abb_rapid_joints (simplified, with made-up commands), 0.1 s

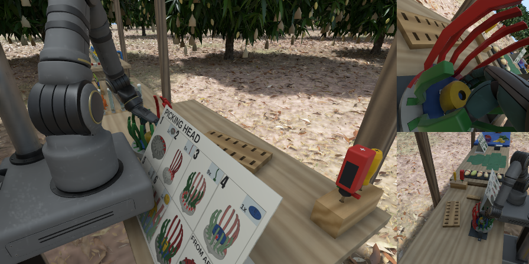R joints -64 26 0 124 -39 56 148, 276 217 110, 0 0 -100, 59 -81 0, 51, tips 13 8 104, 20 72 105, 5 72 105. Torso joints 589. Base. Camera 84 -460 479, 44 77 -46, 87 -50 0
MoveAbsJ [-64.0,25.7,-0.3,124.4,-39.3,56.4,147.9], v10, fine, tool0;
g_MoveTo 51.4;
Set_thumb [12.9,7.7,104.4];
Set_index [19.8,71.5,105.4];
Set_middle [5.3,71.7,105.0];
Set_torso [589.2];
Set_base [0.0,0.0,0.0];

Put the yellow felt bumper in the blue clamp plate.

MoveAbsJ [-64.1,26.5,-0.4,124.3,-39.6,55.8,148.3], v40, fine, tool0;
g_MoveTo 36.6;
Set_thumb [13.6,18.7,103.4];
Set_index [19.1,65.5,105.3];
Set_middle [5.4,66.4,104.4];
Set_base [-0.1,0.0,0.0];
